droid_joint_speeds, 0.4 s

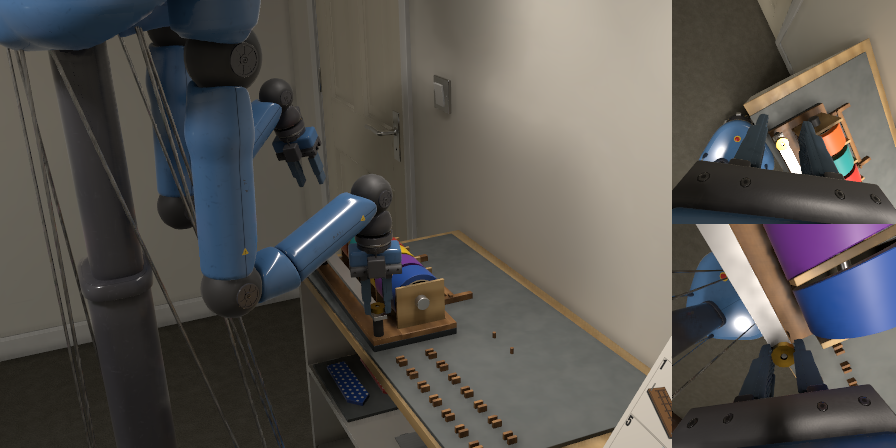R joints -21 -11 120 0 -109 129, 338 -115 98, 0 0 -100, 95 -30 0, 27. L joints 21 -13 143 0 -111 -148, 357 321 222, 32 12 -94, 77 -61 18, 40. Torso joints 801. Base. Camera -153 -1403 814, 29 88 -37, 94 -33 -7

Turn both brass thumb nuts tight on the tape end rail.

[0.00, 0.00, 0.00, 0.00, 0.00, 0.02, 0.58, 0.00, 0.00, 0.00, 0.00, 0.00, 0.00, 0.58, 0.000, 0.000, 0.000, 0.000]
